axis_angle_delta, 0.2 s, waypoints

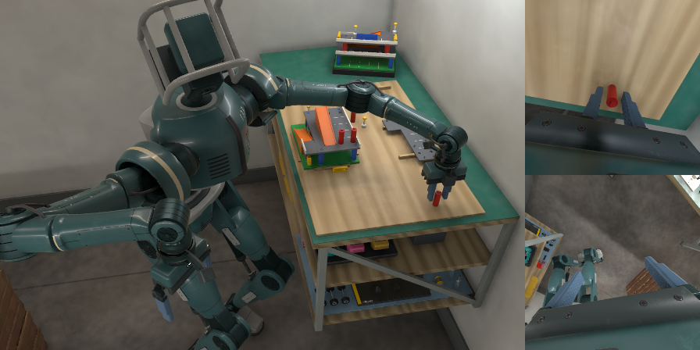R 287 -385 257, 0 0 -100, 0 -100 0, 110. L 588 371 45, 0 1 -100, 76 65 1, 34. Base. Camera 756 -775 1071, -43 62 -66, 84 54 -4

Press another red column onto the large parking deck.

right position: 0.0 0.0 0.0
left position: 0.0 0.0 -0.5; rotation: -0.87 0.49 -0.12 0.7; gripper: 0.0
base: 0.0 0.0 -0.1
